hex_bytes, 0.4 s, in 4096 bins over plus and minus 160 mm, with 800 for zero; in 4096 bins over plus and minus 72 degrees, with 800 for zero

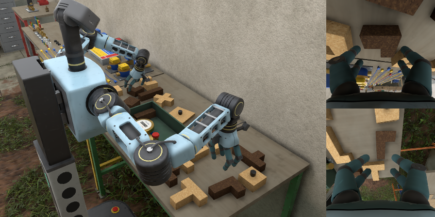R 188 698 773, 0 100 0, 47 0 -88, 46, tips 19 -31 131, 19 31 131, -19 31 131, -19 -31 131. L -198 805 1564, -32 90 29, -68 0 -73, 85, tips 19 51 131, 19 -51 131, -19 -51 131, -19 51 131. Base. Camera 1660, -2 53 85, 100 3 0

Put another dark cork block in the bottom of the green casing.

80080080080080080095A8008008008008008008008008008008008008017FD8138008008003C1800800800800800800800800800800800800800800800
